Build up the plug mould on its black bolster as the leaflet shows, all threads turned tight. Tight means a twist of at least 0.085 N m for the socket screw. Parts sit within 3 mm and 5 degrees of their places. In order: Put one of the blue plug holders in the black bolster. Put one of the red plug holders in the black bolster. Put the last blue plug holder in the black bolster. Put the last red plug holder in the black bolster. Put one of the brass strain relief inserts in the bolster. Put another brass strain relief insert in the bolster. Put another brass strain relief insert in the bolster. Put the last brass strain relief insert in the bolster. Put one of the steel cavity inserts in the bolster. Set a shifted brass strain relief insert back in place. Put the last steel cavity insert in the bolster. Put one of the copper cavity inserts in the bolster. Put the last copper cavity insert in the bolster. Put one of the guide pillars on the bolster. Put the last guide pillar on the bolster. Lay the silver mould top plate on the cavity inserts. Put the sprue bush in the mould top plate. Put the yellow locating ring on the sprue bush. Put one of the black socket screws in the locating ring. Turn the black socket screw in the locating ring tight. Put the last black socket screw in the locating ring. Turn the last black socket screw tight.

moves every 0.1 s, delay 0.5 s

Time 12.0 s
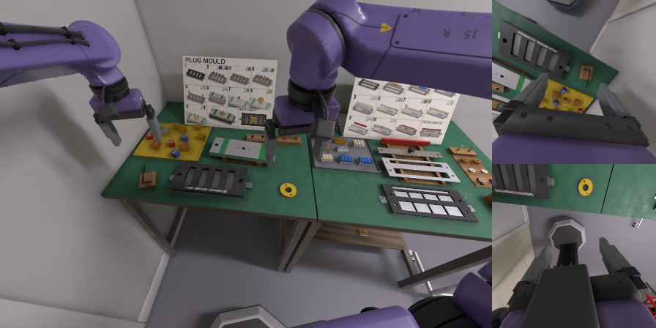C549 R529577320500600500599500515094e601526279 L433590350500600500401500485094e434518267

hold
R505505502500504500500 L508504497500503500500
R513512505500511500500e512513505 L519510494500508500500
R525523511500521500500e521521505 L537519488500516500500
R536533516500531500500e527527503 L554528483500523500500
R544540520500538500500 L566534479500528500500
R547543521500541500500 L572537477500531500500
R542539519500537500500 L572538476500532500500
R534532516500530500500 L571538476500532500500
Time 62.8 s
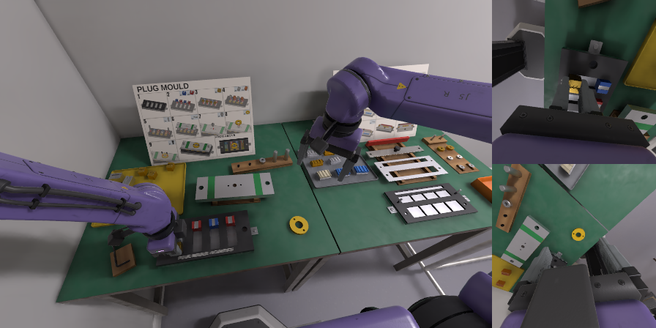C549 R551598330500600500585500448094e617541278 L457639297500600500486500599021e429514260

hold
hold
hold
L500500501
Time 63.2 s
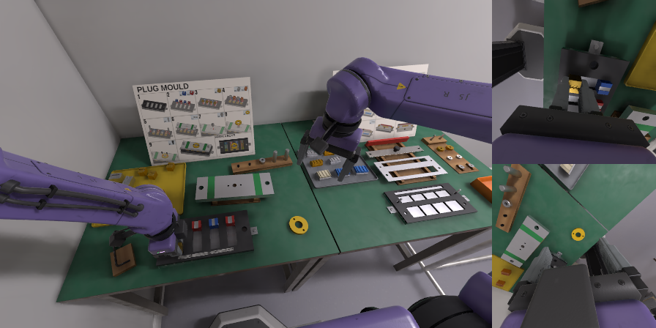C549 R551599331500600500585500448094e616541278 L457640297499600501486499599021e429514261

L500501501
L500502501
L500503500
hold
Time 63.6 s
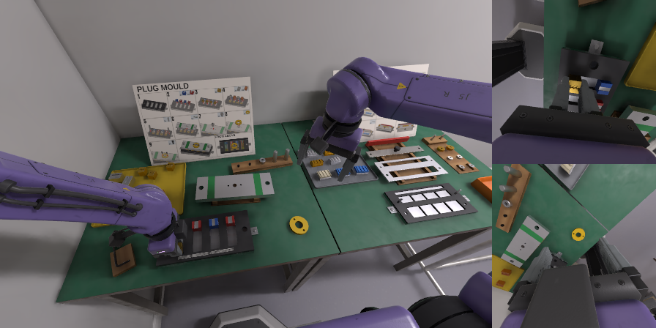C549 R551598330500600500585500448094e617541278 L457640297500600500486500599021e429514260

hold
L500502500
hold
L499502501
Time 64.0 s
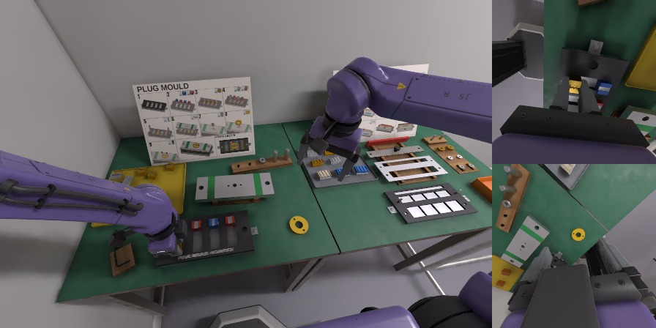C549 R551598331500600500585500448094e617541278 L457640297499600500486500599021e430514261

hold
L501502501
L501502500
hold
L500502499
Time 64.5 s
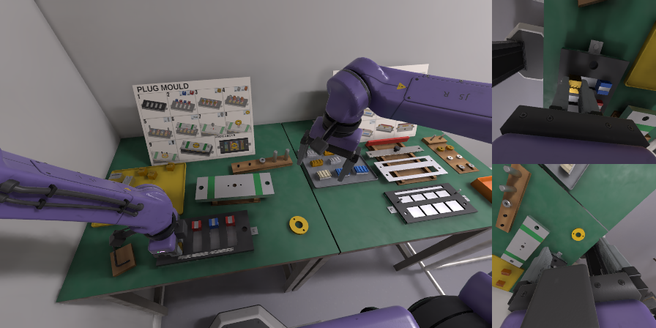C549 R551598331500600500585500448094e617541278 L457640297499600500486499599021e430514261

hold
hold
hold
L499503499
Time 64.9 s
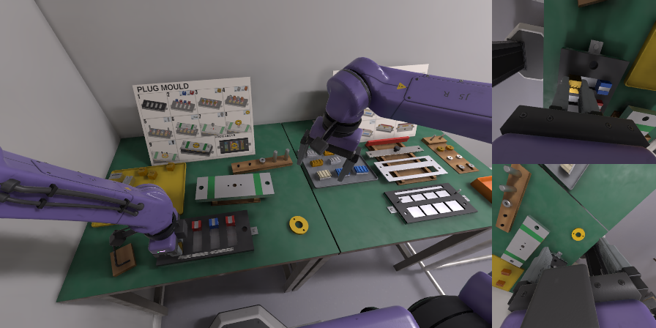C549 R551598331500600500585500448094e617541278 L457640297499600500486499599021e430514261

L498502499
hold
L498503500
L499503501
hold
L499502502
hold
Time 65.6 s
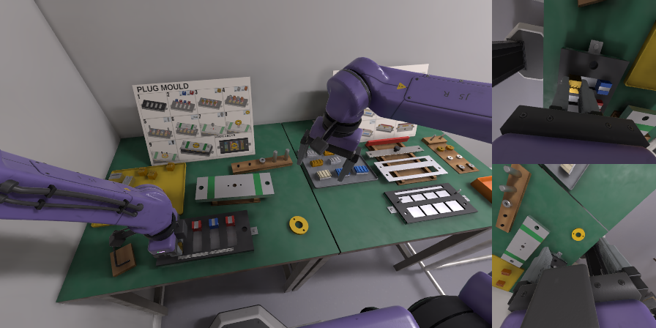C549 R551598331500600500585500448094e616541278 L457640297500600501486499599021e429514261

L501502502
hold
L502503501
L503502500
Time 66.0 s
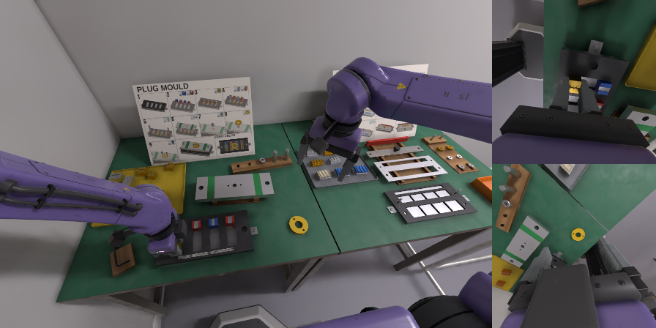C549 R551598331500600500585500448094e617541278 L457640297500600500486500599021e429514261

hold
L503502498
L500500500
L499501501
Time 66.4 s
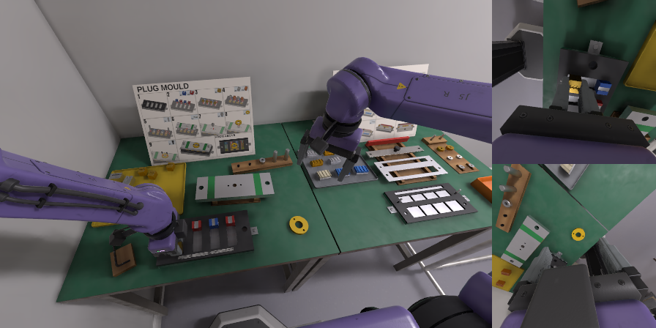C549 R551598331500600500585500448094e617541278 L457640297499600500486500599021e430514261

L499501501
L499503501
L500503500
L500503500
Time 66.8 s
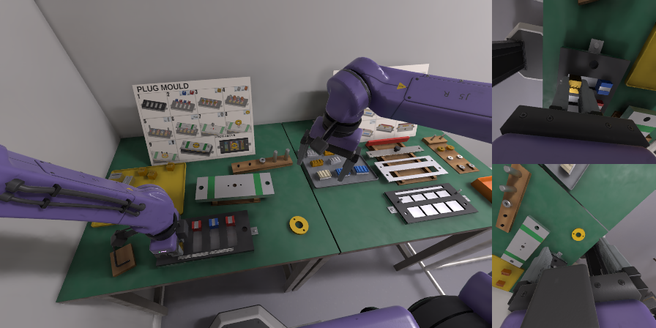C549 R551598330500600500585500448094e617541277 L457640297499600500486500599021e431514261

L500503500
L500503500
L500504500
L500503500
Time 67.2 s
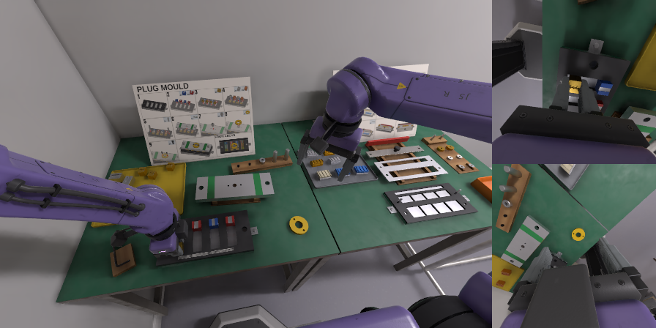C549 R551598330500600500585500448094e617541278 L457641297500600500486500599021e430515262

L500503500
L500504500
hold
L500505500
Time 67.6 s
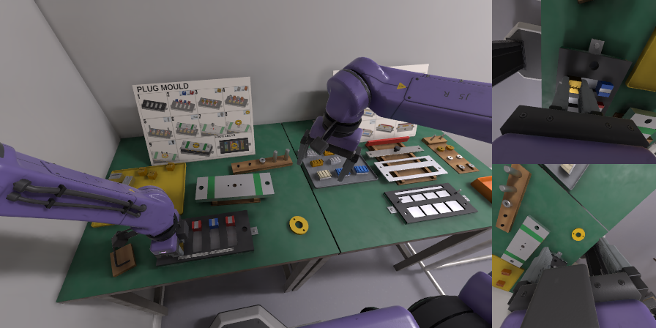C549 R551598330500600500585500448094e617541278 L457642297500600500486500599021e431515263

L500504500
L499503500
hold
L499502500
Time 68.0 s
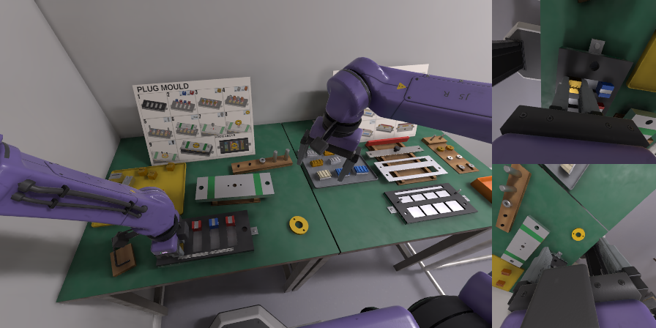C549 R551598331500600500585500448094e617541278 L457643297500600501486499599021e431516264

hold
L500500500500500500500
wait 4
L500500500500500500515
hold
hold
hold
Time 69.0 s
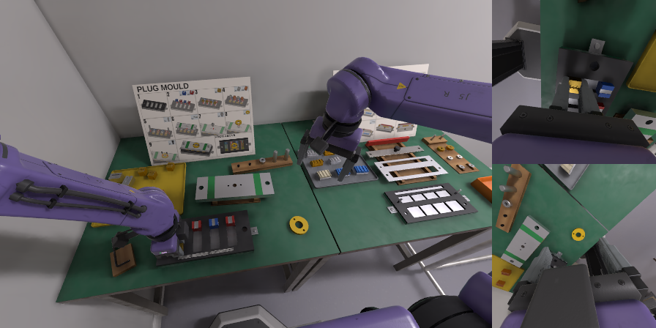C549 R551598330500600500585500448094e617541278 L457643297500600500486500599021e431515263

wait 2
L499493501
L498481502
L492475514500502500500
L481477532500504500500
L470486551500506500500
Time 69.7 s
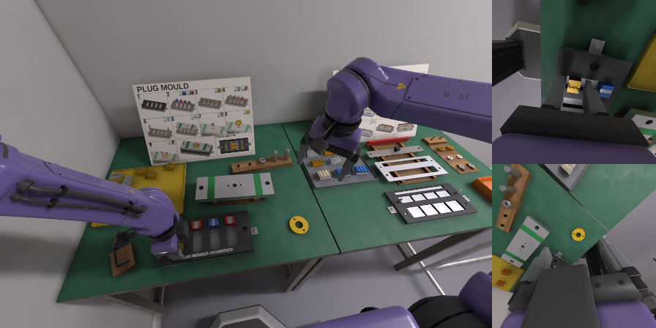C549 R551598330500600500585500448094e617541278 L457643297500600500486500599036e431515263

L461494563499507500500
L458498569500508500500
L457500570500508500500
L457500569501508501500
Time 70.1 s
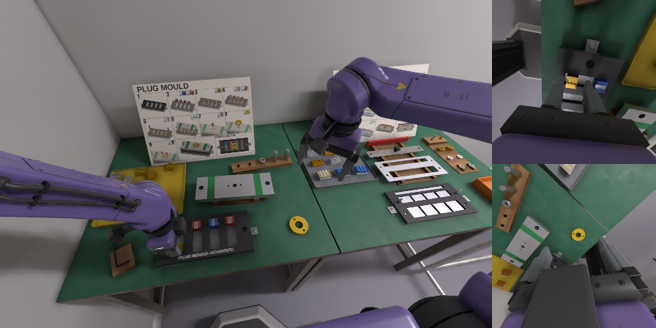C549 R551598331500600500585500448094e617541278 L455636301500600501488499599036e426514260

L457500569500508501500
L457500570501508501500
L457501570501509500500
L458501570501509500500
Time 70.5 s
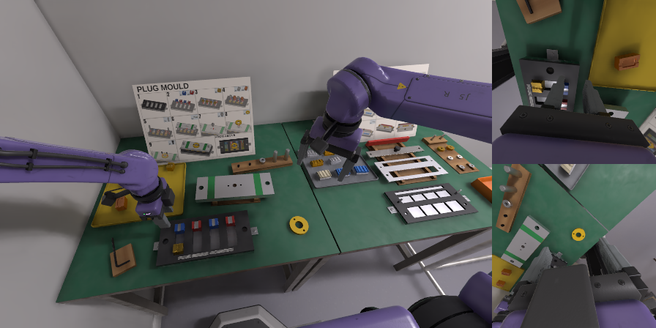C549 R551598330500600500585500448094e617541277 L443635321501600500496500600036e416522266

L459501568501508501500
L466506558501507501500
L476515542
L486518525501503500500
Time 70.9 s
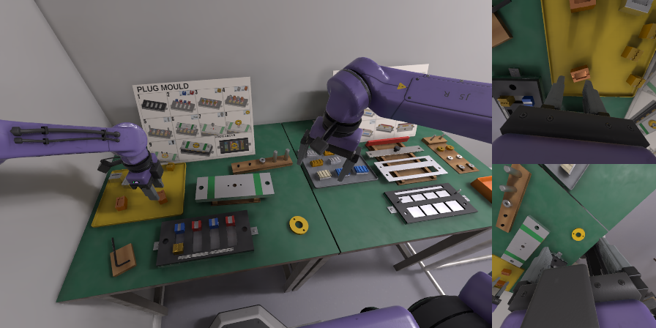C549 R551598330500600500585500448094e617541278 L430634344500600499505501600036e411534276

L494514512
hold
hold
hold
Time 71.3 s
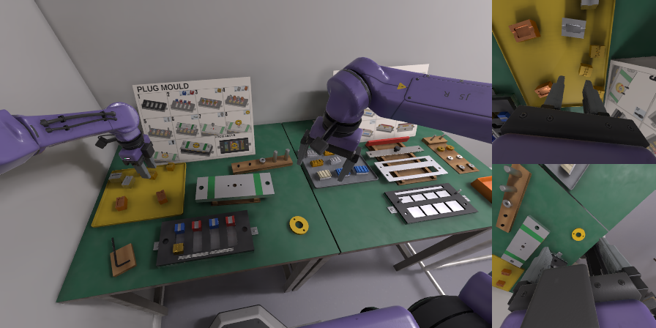C549 R551598330500600500585500448094e617541277 L418636363500600499513501599036e412550286

hold
L501506500
L501513500
L501518499
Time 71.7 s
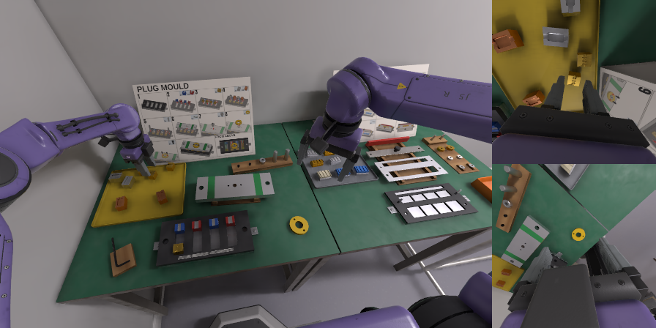C549 R551598330500600500585500448094e617541278 L417639366500600500514500599036e413554288

L501519500
L500513500
hold
L500502500
hold
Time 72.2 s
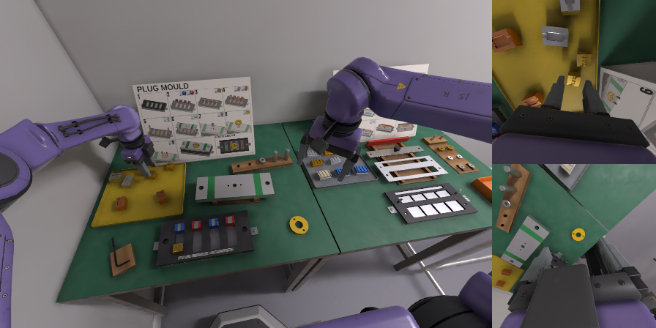C549 R551598331500600500585500448094e617541278 L417642366500600500514500599036e413556289

hold
L500500500500500500464
hold
hold
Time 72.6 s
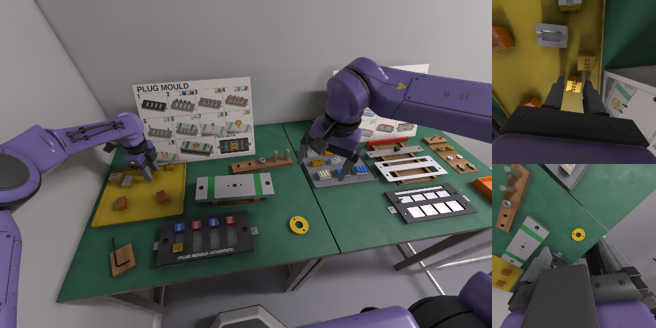C549 R551598330500600500585500448094e617541278 L417646366500600500514500599036e414557289

hold
hold
hold
L500493500
L500481500
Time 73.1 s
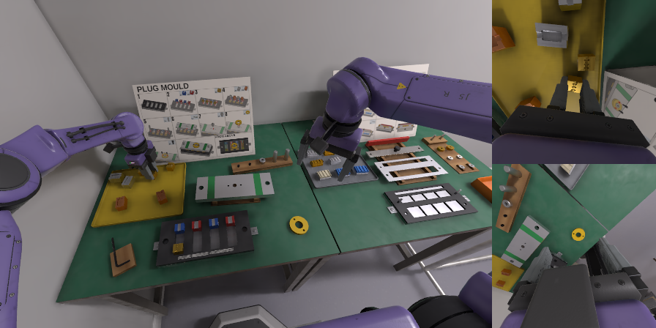C549 R551598330500600500585500448094e617541278 L417646366500600500514500599025e414557289

L505469494500503500500
L513462484500508500500
L524466469500516500500e488461477
L535478455500524500500e485460472
L544489445500531500500e485463470
L548497439499534500500e488468472
L550499436499535500500e491472474
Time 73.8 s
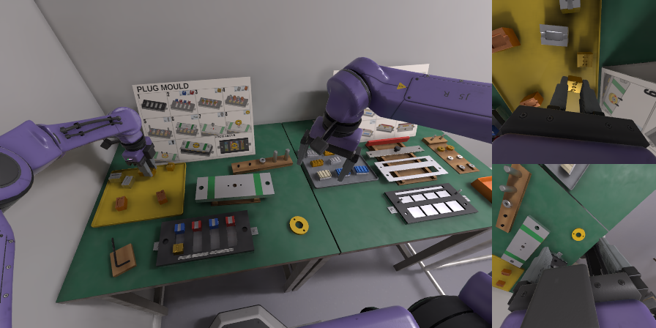C549 R551598330500600500585500448094e617541277 L418639365500600500517500599025e413552287

L551500436499535500500e494477477
L551500436499535500500e496480479
L551500436499535500500e498483483
L551500436499535500500
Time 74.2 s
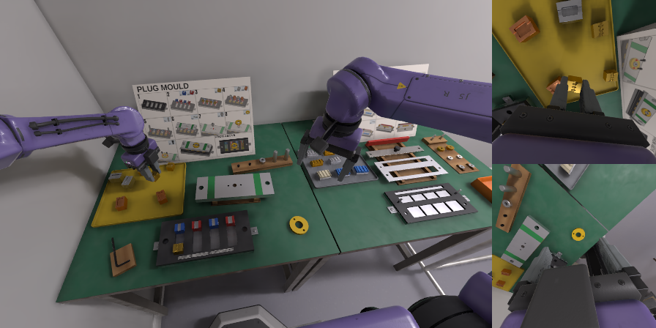C549 R551598330500600500585500448094e617541278 L432633347500600501549499587025e408539278

L550500435499535500500
L550501436499535500500
L548501437499534500500
L542506446499529499500
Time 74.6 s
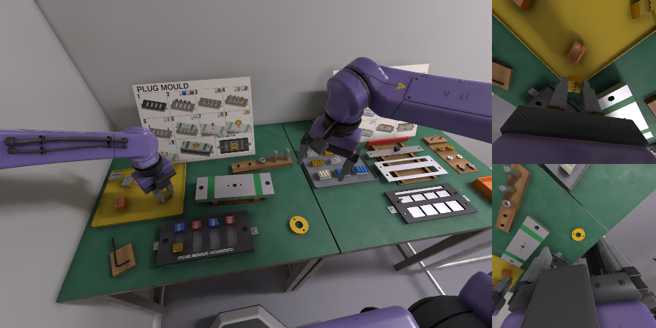C549 R551598330500600500585500448094e617541278 L446633329499600501575500567025e407532271

L531513460499522499500
L519516476499513499500
L509513488
hold
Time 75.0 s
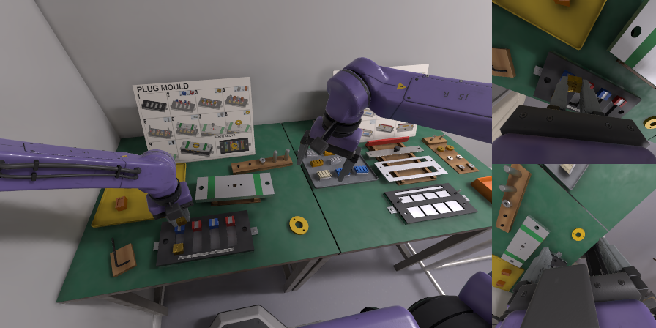C549 R551599330500600500585500448094e617541278 L461633309499600501594501534025e409527268

hold
hold
hold
hold
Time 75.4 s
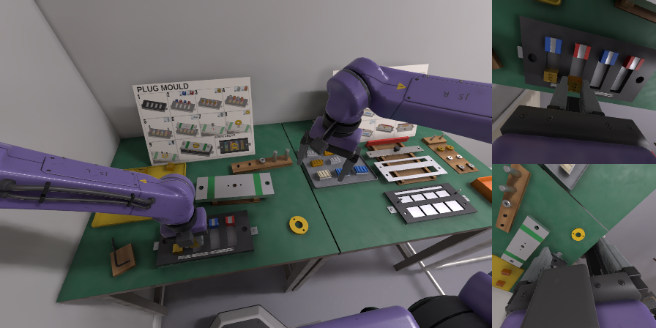C549 R551599330500600500585500448094e617541278 L469638299500600500599500515025e413527270

L499501501
L499502501
L499504500
L500505500
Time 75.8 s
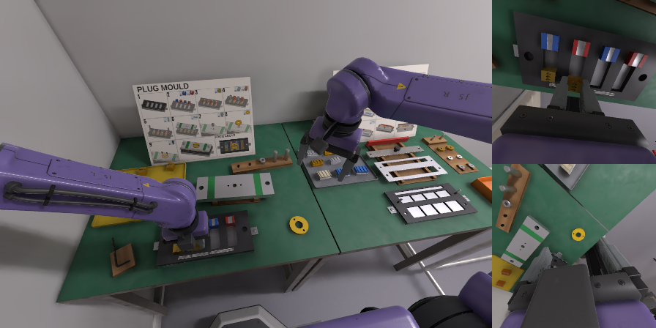C549 R551599330500600500585500448094e617541278 L470638298500600500599500515025e413527271

L500507500
L500507499
L500507498
L500507498
L500506498
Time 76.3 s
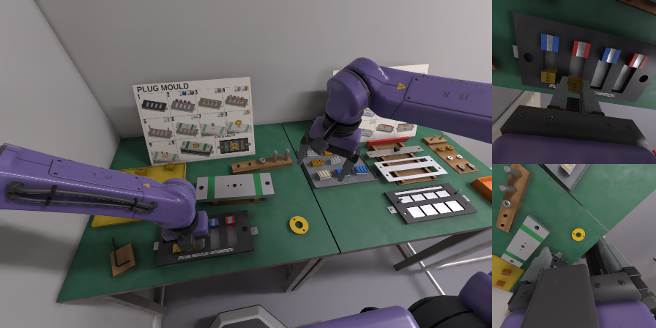C549 R551599330500600500585500448094e617541278 L469639299500600500599500515025e414528271

L500505499
hold
hold
L500501500
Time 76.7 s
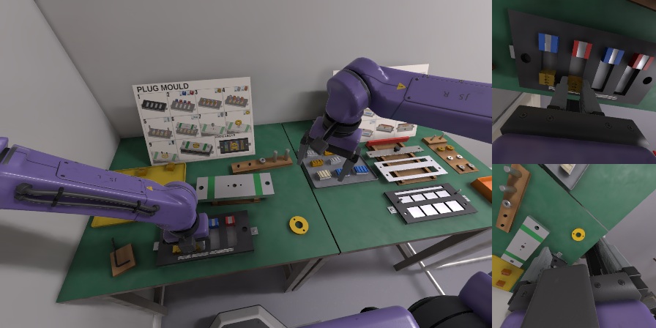C549 R551599330500600500585500448094e617541278 L469642298500600500599500515025e415528272

hold
hold
L500500500
hold
hold
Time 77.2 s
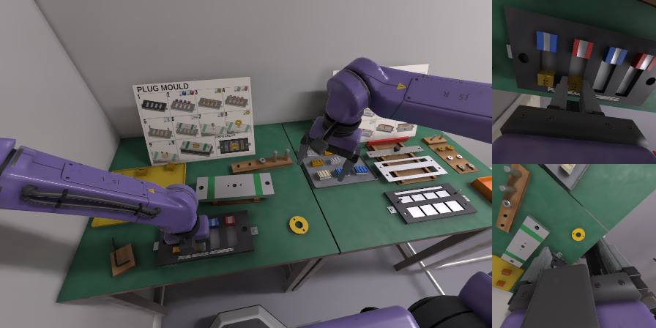C549 R551599330500600500585500448094e617541278 L469643298500600500599500515025e415529273

R500500500
hold
hold
hold
hold
L500500500500500500511
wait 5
L500498500
L499487501
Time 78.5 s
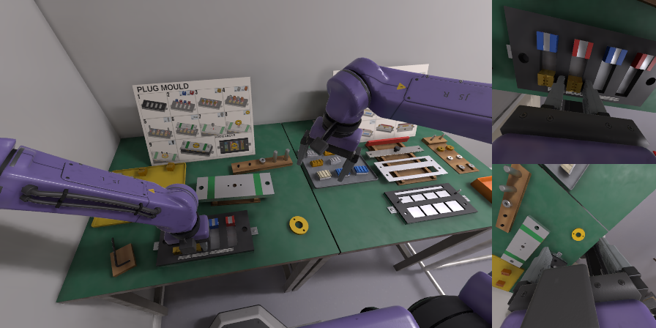C549 R551599330500600500585500448094e617541278 L469643298500600500599500515036e415529273

L495477505500497500500
L481475520500488500500
L466481538500478500500
L453490553500469500500
L447496560500465500500
L444499562500463500500
L444500562500463501500e491515509
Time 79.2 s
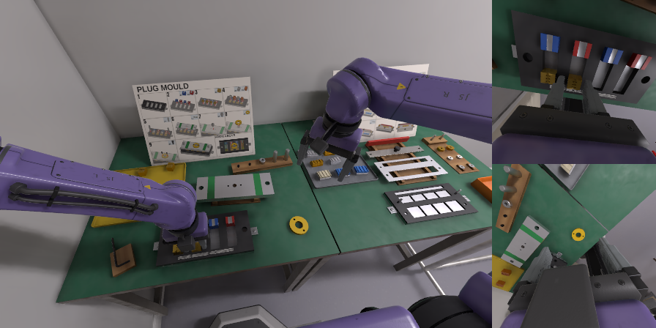C549 R551599330500600500585500448094e617541278 L468637300500600500598500518036e412527270

L443499562500462501500
L443500562500463501500
L443500563501462501500
L444501563501463501500
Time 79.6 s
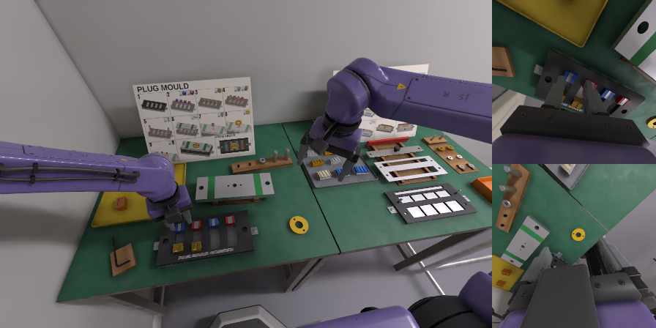C549 R551599330500600500585500448094e617541278 L453635317500600500586500551036e407529268

L444500563501463501500
L445500563501463500500
L445500562501463500500
L448503559501465501500
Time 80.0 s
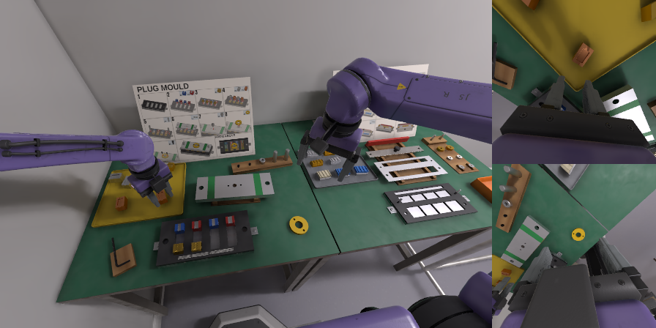C549 R551599330500600500585500448094e617541278 L435635337500600499558501581036e406535273

L460510546501473501500
L474517531501482501500
L488517516
L495511507501496501500
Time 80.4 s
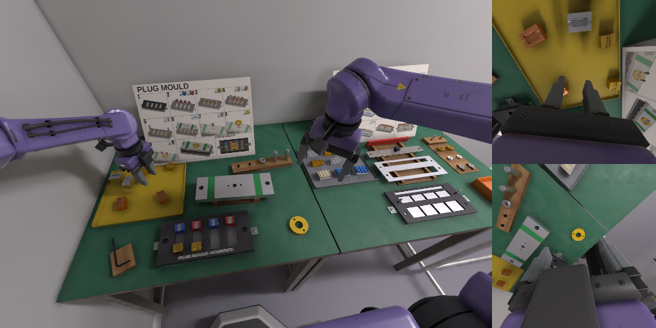C549 R551599330500600500585500448094e617541278 L417635358501600499521501598036e409545282

hold
hold
hold
L500506500
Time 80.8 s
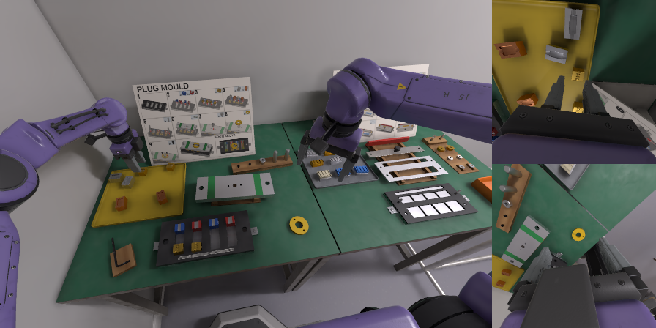C549 R551599330500600500585500448094e617541277 L406639370500600499495501600036e414559290

L500513500
L500518500
L500519500
L500513500
hold
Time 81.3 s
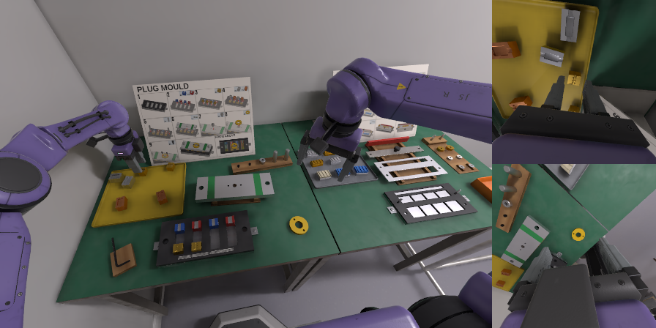C549 R551599330500600500585500448094e617541278 L406640370500600500494500600036e414561290

L500502500
hold
hold
L500500500500501500464
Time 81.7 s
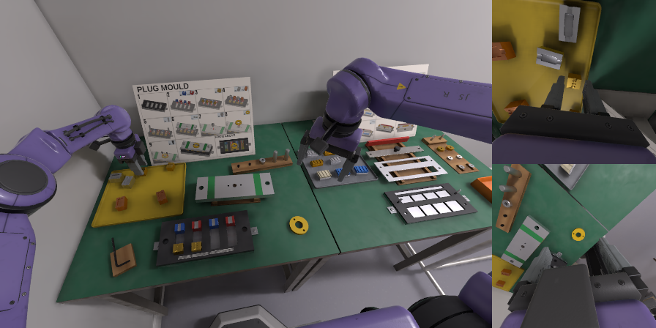C549 R551599330500600500585500448094e617541278 L406645370500600500495500600036e414564291

hold
hold
hold
hold
hold
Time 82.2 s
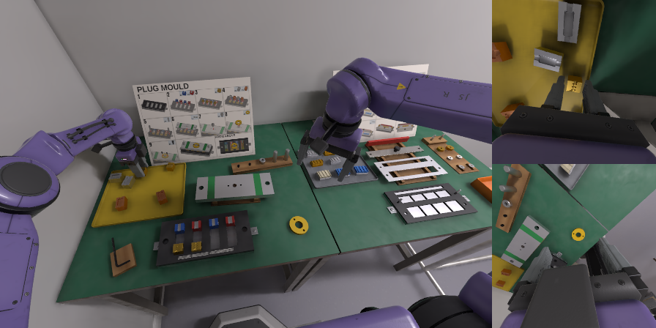C549 R551599330500600500585500448094e617541278 L406646370500600500495500600036e414564291

L500493500
L500480500
L506468495500503500500
L517461485500509499500
L531467471500517500500e487450477
L545478458500525500500
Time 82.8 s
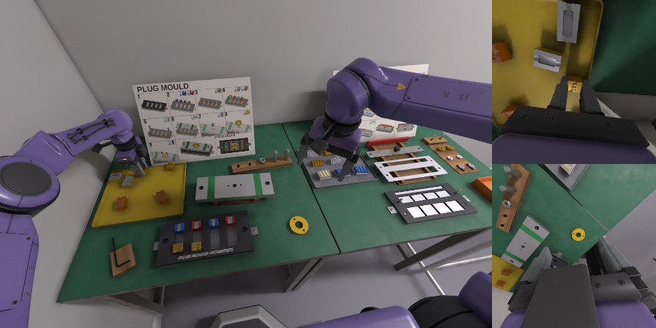C549 R551599330500600500585500448094e617541278 L406646370500600500495500600025e414564291

L555490449500530500500
L561496445499533499500
L563499443499534499500
L563499443499535500500
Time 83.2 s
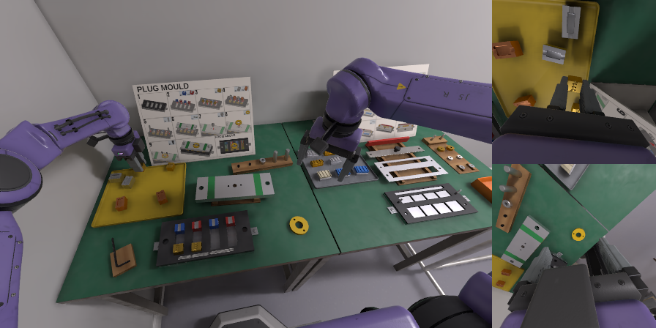C549 R551599330500600500585500448094e617541278 L410636367500600501503500600025e413553287

L562500442499535500500
L562500442499535500500
L562500442499535500500
L562500443499535500500
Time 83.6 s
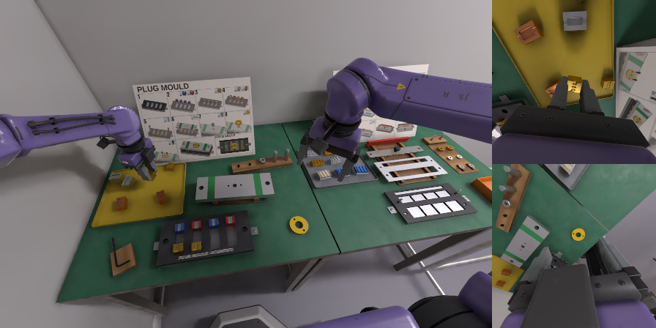C549 R551599330500600500585500448094e617541278 L428633351500600501536499593025e409539278

L562500443499535500500e511488495
L562500443499534499500
L562500444499534499500
L561501445499534499500
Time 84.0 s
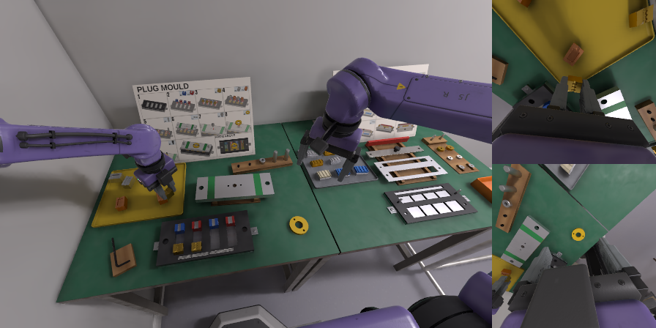C549 R551599330500600500585500448094e617541278 L447633332499600501568500573025e411531273

L553506451499529500500
L539513463500522500500
L524516477500513499500
L512512489500507499500
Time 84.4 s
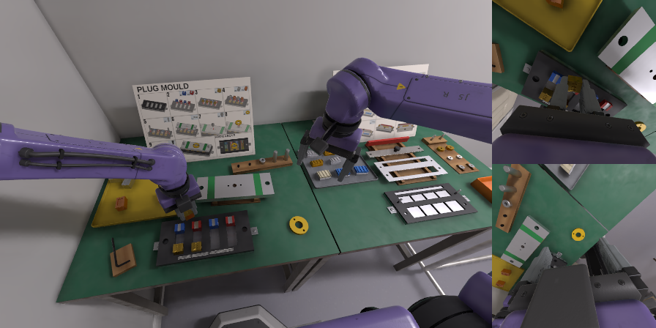C549 R551599330500600500585500448094e617541278 L467633314500600501590500543025e416527272

hold
hold
hold
hold
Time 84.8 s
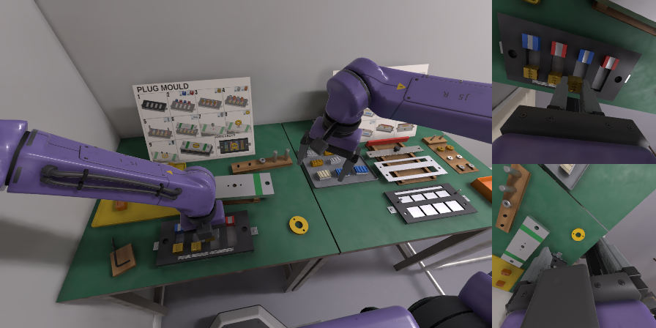C549 R551599331500600500585500448094e616541278 L480636301499600501599501517025e423526274

L500500500
L499502500
L499503500
L499505500
